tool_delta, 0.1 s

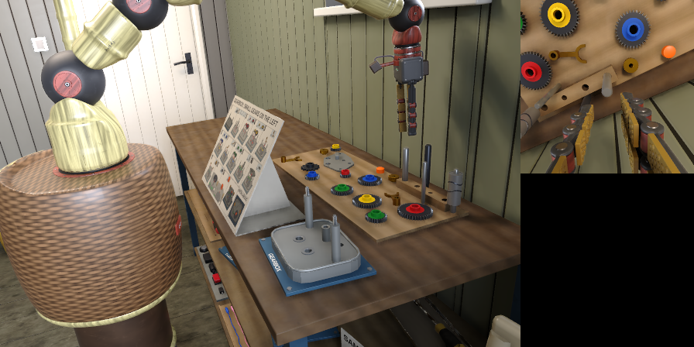R 366 307 1047, 6 100 -1, 8 1 100, 32. Base. Camera 494, -4 36 93, 100 10 0

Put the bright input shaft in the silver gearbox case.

R494509522499499500500 B500500500
